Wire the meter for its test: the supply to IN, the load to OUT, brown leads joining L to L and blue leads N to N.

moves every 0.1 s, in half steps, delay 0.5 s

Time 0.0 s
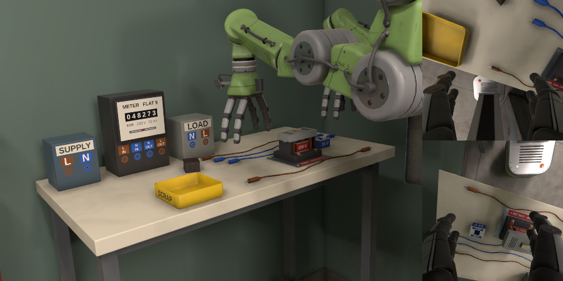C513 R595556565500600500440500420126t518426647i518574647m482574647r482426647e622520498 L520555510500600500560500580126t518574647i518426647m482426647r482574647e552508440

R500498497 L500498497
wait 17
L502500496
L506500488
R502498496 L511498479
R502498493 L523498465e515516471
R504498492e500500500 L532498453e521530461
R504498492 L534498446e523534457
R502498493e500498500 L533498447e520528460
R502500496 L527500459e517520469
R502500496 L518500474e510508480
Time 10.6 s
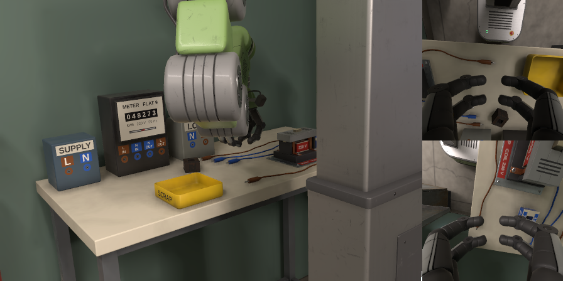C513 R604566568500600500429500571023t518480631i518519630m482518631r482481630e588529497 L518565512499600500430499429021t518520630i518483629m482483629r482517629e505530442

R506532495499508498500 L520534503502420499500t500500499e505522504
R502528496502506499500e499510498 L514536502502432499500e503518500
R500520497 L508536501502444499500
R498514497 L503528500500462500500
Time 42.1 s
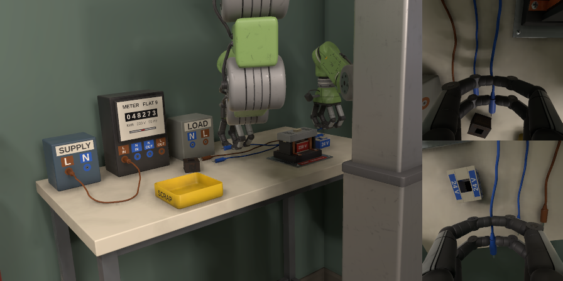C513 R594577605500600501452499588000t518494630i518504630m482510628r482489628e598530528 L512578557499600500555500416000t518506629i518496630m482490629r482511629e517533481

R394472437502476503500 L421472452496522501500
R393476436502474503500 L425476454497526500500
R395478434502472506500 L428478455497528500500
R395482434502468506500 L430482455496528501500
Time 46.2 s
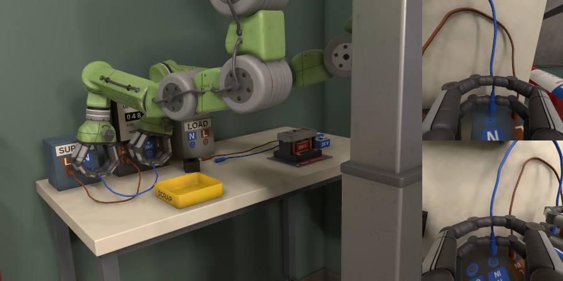C513 R452580530473595485421469448000t518494630i518504630m482510628r482489628e542522514 L420580510485598491419482444000t518506629i518496630m482490629r482511629e488524465

R500498510 L500498510
R497496510 L497498510
R498498507 L498498507
R498498507 L498496507
R498496507 L498496507
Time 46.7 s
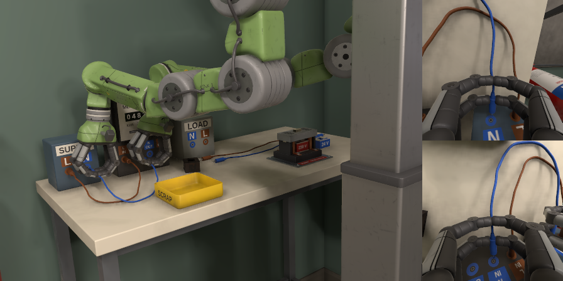C513 R452580531473595485421469448000t518494630i518504630m482510628r482489628e542522515 L420580511485598491419483444000t518506629i518496630m482490629r482511629e488524466

R496496508 L496496508
R496496508 L494496509
R494494512 L496496511
R494494515 L494496512
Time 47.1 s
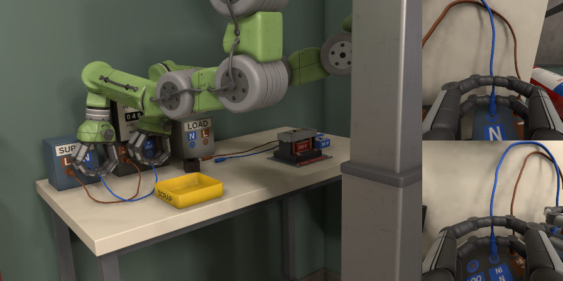C513 R450580533473595485421469448000t518494630i518504630m482510628r482489628e540521516 L419580513485598491419483444000t518506629i518496630m482490629r482511629e487523467

R492494519 L493496513
R489494521 L493496513
R491494517 L492494516
R492494516 L491492517
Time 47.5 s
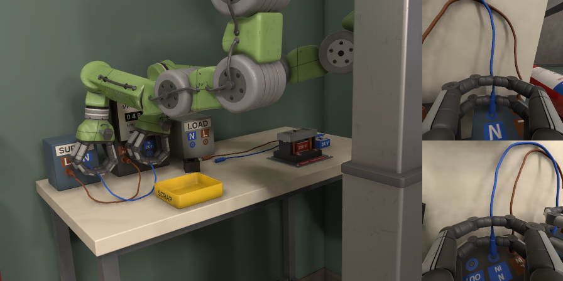C513 R450580533473595484421469448000t518494630i518504630m482510628r482489628e539519517 L419580514485598491419483444000t518506629i518496630m482490629r482511629e486523469

R492494519 L489492518
hold
L493494513
hold
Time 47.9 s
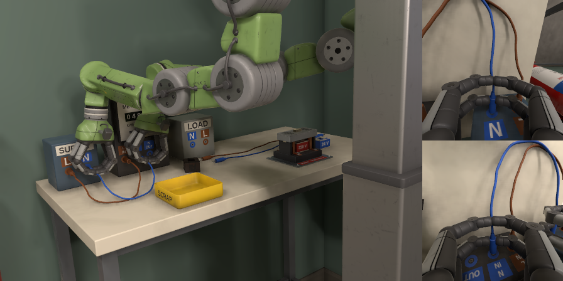C513 R449580535473595484421469448000t518494630i518504630m482510628r482489628e537517518 L418580514486599491419483444000t518506629i518496630m482490629r482511629e484522470

hold
hold
R492492519
R492490519
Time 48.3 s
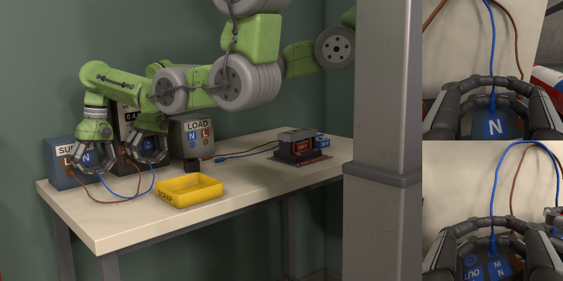C513 R449580535473595484420469448000t518494630i518504630m482510628r482489628e537517519 L417580515485599491419483444000t518506629i518496630m482490629r482511629e484522471

R491492522
hold
R490494523
hold
R490496523
hold
R493494518
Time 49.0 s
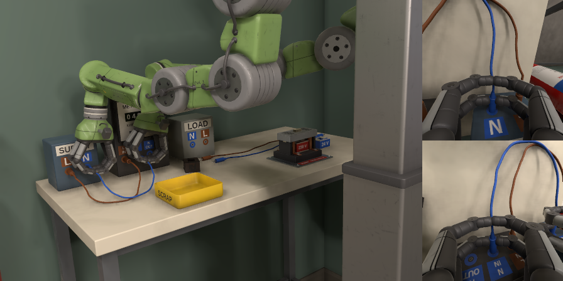C513 R448579535474595484420469448000t518494630i518504630m482510628r482489629e537516519 L417580515485599491419483444000t518506629i518496630m482490629r482511629e484522471

R493492518
hold
hold
R497494510 L496496508
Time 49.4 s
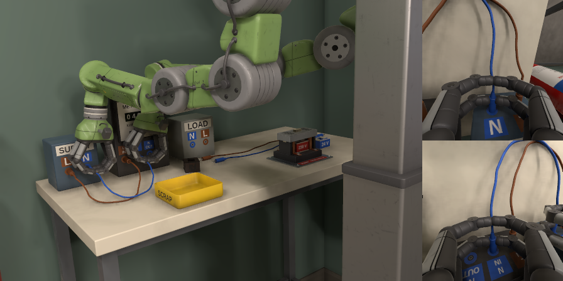C513 R448580536473595485421469448000t518494630i518504630m482510628r482489629e536516519 L417580515485598491419483444000t518506629i518496630m482490629r482511629e484522471

R502496503 L500498503
R506498501 L502498499
R506498498 L503500498
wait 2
L503498498500500500500
hold
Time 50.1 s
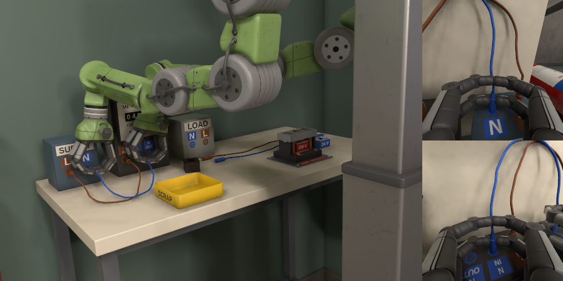C513 R448580536473595485421469448000t518494630i518504630m482511629r482489629e537517518 L418580515485598491419483444000t518506629i518496630m482490629r482511629e485522470

R504498499
hold
hold
Rt501516487i500476479m500475482r500525482 Lt500485489i500524479m500524482r500475482
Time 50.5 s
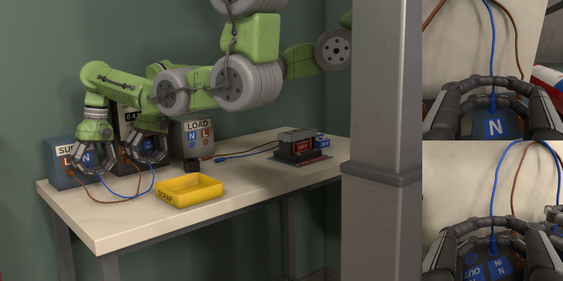C513 R448580536473595485421469448000t518494630i518504630m482511629r482489629e538518518 L418580515485598491419483444000t518506629i518496630m482490629r482511629e485523469

R506498498503500500500t501502495i500494492m500491494r500509494 L503500498501500502500t500499497i500506493m500509494r500490494
R506500498504500502500t500490500i500511500m500506501r500495501 Lt500511501i500489500m500494501r500505501
Rt500488501i500514501m500509502r500491502 L505500496503500500500t500513501i500485500m500491501r500509501
R505500496501500502500t500487503i500516502m500509502r500490502 L503500498503500500500t500513502i500484501m500490501r500510501
Rt500494501i500509501r500494501 Lt500505501i500491501m500494501r500507501
Rt500499500i500503500m500502500r500498500 L503498500i500498501m500498501r500502501
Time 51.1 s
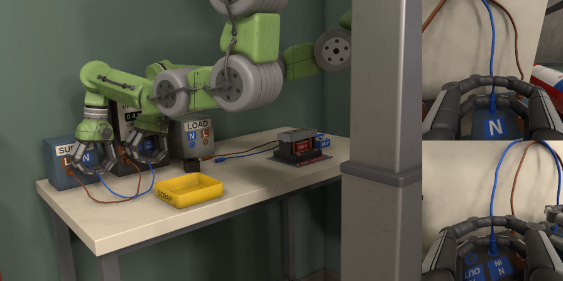C513 R448580536473595485421469448000t518493630i518504630m482511629r482489629e538518518 L418580515485598491419483444000t518506629i518495630m482490629r482511629e485523469

Ri500499500m500499500 Lm500501500r500499500
Rt500501500r500501500 Lt500499500i500501500m500501500
Rm500499500 Lr500499500
hold
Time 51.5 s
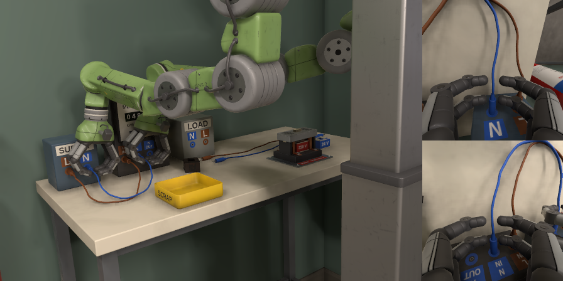C513 R449580536472595486421469447023t518480631i518519631m482519631r482481631e539519517 L418580515484598493419483444024t518520630i518481630m482480630r482520630e486523468

hold
R502498499
hold
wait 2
R511486492 L506490495
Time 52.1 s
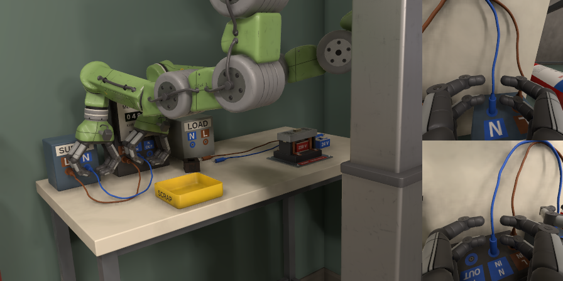C513 R449580536472595486421469447023t518480631i518519630m482519631r482481631e539519517 L418580515484598493419483444023t518519631i518481631m482480631r482520631e486524468

R522476486500502500500 L513480490
R541468484502506499500 L524470482500498500500
R562464488502512499500 L536466475500494500500
R584466501500518497500 L553466474500488500500
R600474519501526494500 L568472481502482499500
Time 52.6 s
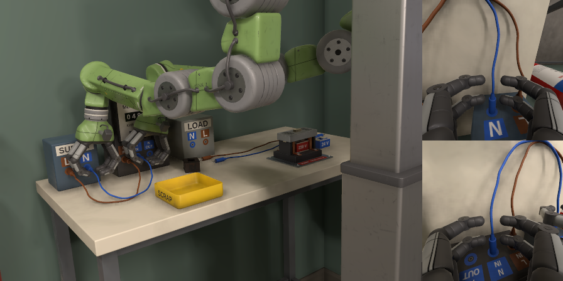C513 R448580536472595486421469447023t518480631i518519630m482519631r482481631e539519517 L418580515484598493419483444023t518519631i518481631m482480631r482520631e486523468

R608486543501532492500 L580482497500474497500
R610496562501536492500 L588490513501468494500
R610500572501538492500 L591496526501464494500
R611500573502540489500 L590500532502462496500
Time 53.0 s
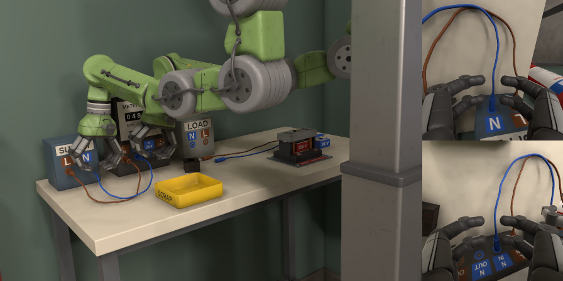C513 R458573533472595489418470452023t518480631i518519630m482519631r482481631e550526513 L423574511484598493421483441023t518519631i518481631m482480631r482520631e492523464

R611500573502542489500 L588498539502460496500
R611500573500542490500 L587498542504458495500
R610500575500542490500e544500509 L585500546505458496500
R610500575499542488500e538494511 L582500548505458496500
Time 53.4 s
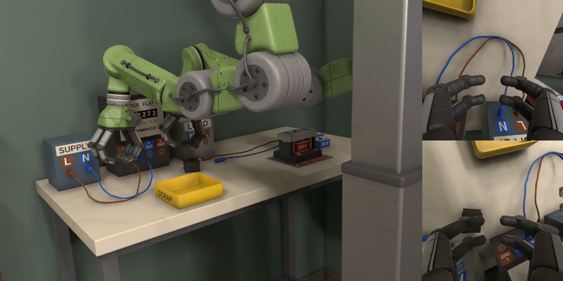C513 R480571543474596496408474472023t518480631i518519630m482519631r482481631e565532513 L440571511488599492433485427023t518519631i518481631m482480631r482520631e500524461

R611500576497544490500e533494513 L579498551505456496500
R609500577497544490500e529494515 L578498553506456498500
R609500577497544490500e524494522 L577500555506456498500e514502525
R609500577497544490500e521492524 L576500553506456498500e512500526
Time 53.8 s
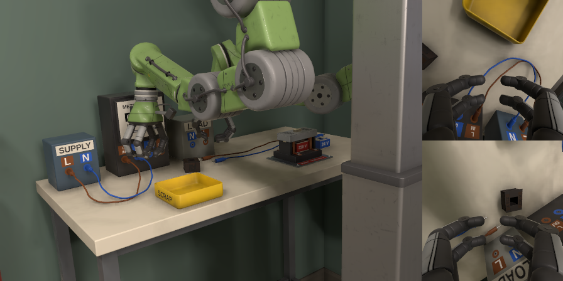C513 R503571558479598503402479500023t518480631i518519630m482519631r482481631e576534514 L458571519493599491457488410023t518519631i518481631m482480631r482520631e505526463

R611502576496544491500e520488530 L574500554506456498500e513506530
R611504576496542491500 L572502555507456500500e515512533
R609502577497540492500 L569504558507458500500
R611504579497540492500 L566508560507460500500
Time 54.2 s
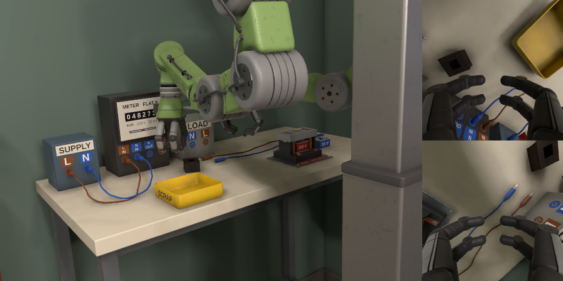C513 R525571574487599506406486530023t518480631i518519630m482519631r482481631e582533517 L475571531496600492488492401023t518519631i518481631m482480631r482520631e508527468

R611510576495538494500 L561510559506464498500
R609514573495534494500 L555516559504470499500
R603520570496526495500e524486552 L546522558506478501500e508506527
R597524564498522497500 L537524552504482502500
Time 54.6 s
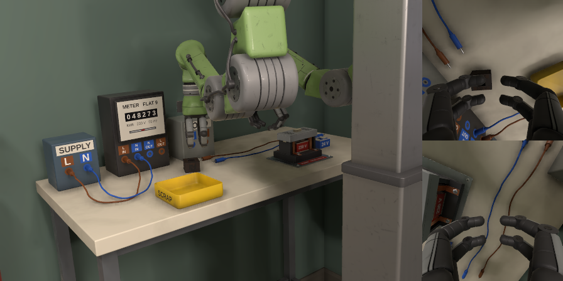C513 R548571590494600505419493558023t518480631i518519630m482519631r482481631e587532523 L490571543498600495519496402023t518519631i518481631m482480631r482520631e511529475

R583524553500516497500 L528524544503488500500
R564522541500510497500 L520520535502494499500
R543516527502506499500 L510514523502496499500
R528508517 L505508514
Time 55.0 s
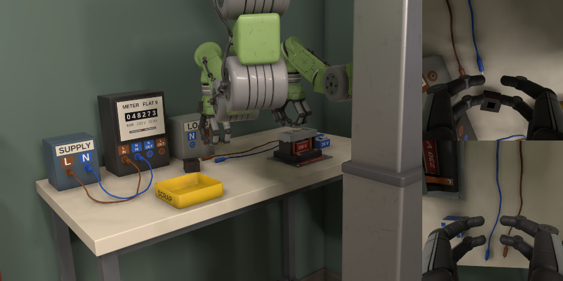C513 R571574607499600502437498577023t518480631i518519630m482519631r482481631e592529534 L502575556499600498542498409023t518519631i518481631m482480631r482520631e514531484

R512502506 Le501514504
L500500497503500500500
R499498496
hold
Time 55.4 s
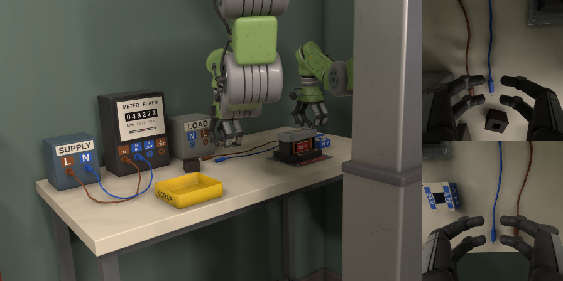C513 R587579618500600500445500583023t518480631i518519630m482519631r482481631e596528542 L508579565499600498549499413023t518519631i518481631m482480631r482520631e515530491

hold
hold
R498498497 L498500497
R496498495
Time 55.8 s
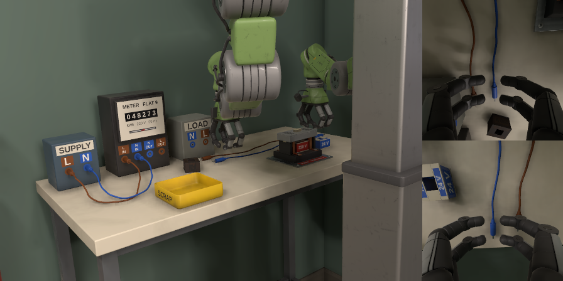C513 R590580619500600501445500584023t518480631i518519630m482519631r482481631e597529543 L509580567499600499550500413023t518519631i518481631m482480631r482520631e516531491

hold
L498498497
hold
hold
R498504497 L499504496500498500500
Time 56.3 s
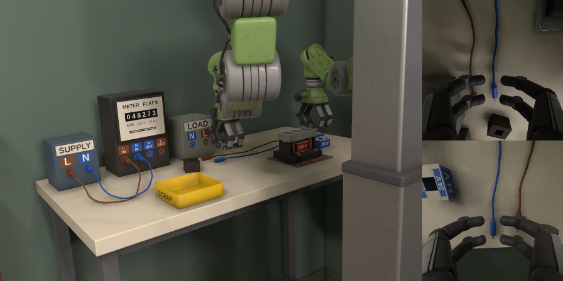C513 R589580619500600501445500584023t518480631i518519630m482519631r482481631e597529542 L509581567499600499550500413023t518519631i518481631m482480631r482520631e516531491

R496512495500502500500 L501512494500494500500
R496522495 L501524494500492500500
R495530496500502500500 L500532493502490499500
R495534496 L500532493502492499500
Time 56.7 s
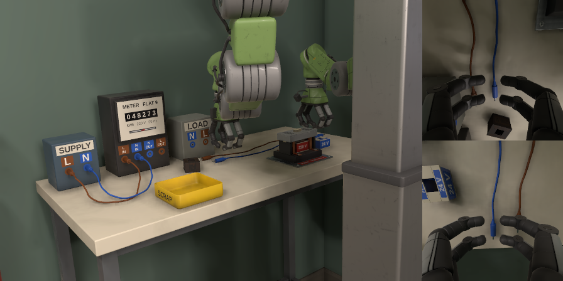C513 R589580619500600501445500584023t518480631i518519630m482519631r482481631e597529542 L508581567499600499550500413023t518519631i518481631m482480631r482520631e515531491

R498530497500502500500 L501530494500494500500
R500520497 L500522497
R500510497 L500512497
R500504497 L500504497
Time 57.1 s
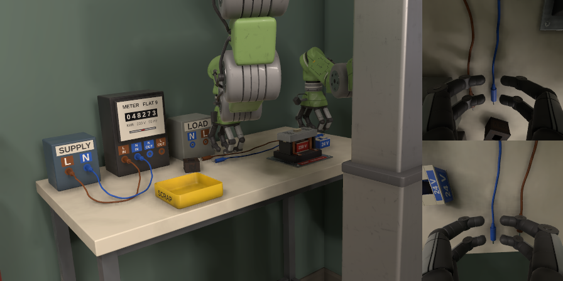C513 R588585619500600500447500584023t518480631i518519630m482519631r482481631e596531542 L508585566499600499555500416023t518519631i518481631m482480631r482520631e515533490

L499502496
hold
hold
R499498498500502500500t500504500i500495500m500495500r500505500 L499502496500502500500t500496500i500504500m500505500r500495500
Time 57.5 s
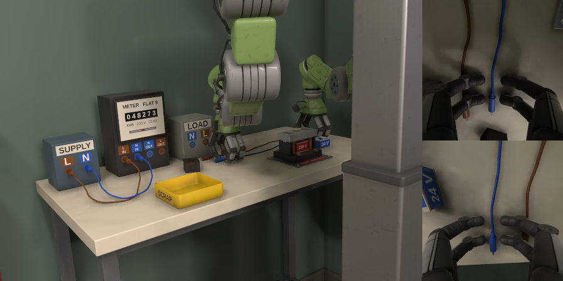C513 R588590619500600500447500585023t518480631i518519630m482519631r482481631e596533542 L509590566499600499557500418023t518519630i518481630m482480631r482520631e516535489

hold
R500498497502500499500t500504500i500495500m500495500r500505500 L499502496500500500500i500504500m500505500r500495500
R500498497502496499500t500503500i500495500m500495500r500505500 L500500497500496500500t500497500i500504500m500505500r500495500
R499498496500498500500t500503500i500495500m500495500r500505500 L500500497500498500500i500504500m500505500r500495500
Rt500503500i500495500m500495500r500505500 Lt500497500i500504500m500505500r500495500
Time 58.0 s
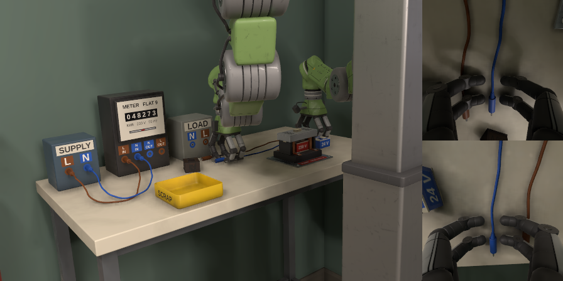C513 R588590619500600500447500585023t518481631i518519630m482519631r482481631e596533542 L509590566499600499557500418022t518519630i518481630m482480630r482519630e516535489

Rt500504500i500495500m500500499r500500499 Lt500497501i500504501m500499500r500501500
R500500497500498500500t500504500i500495500r500499499 Lt500496501i500504501r500501500
R499500498500500500500t500504500i500495500m500500499 Lt500496501i500505501
Rt500504500i500495500 L499502496t500496500i500505500
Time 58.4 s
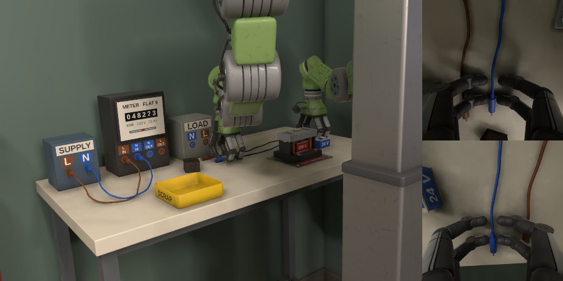C513 R588590619501600501447500585011t518486630i518513630m482513631r482487631e596533542 L509590566499600500557500418012t518514630i518486630m482487630r482513630e516535489

Rt500504500i500495500 Lt500496500i500505500
R500500497500498500500t500502500i500499500 Lt500496500i500506500
R500500497500500500500t500509494i500486491m500487493r500514493 Lt500498500i500503500
Rt500517487i500475479m500475483r500525483 Lt500492494i500514491m500513493r500486493
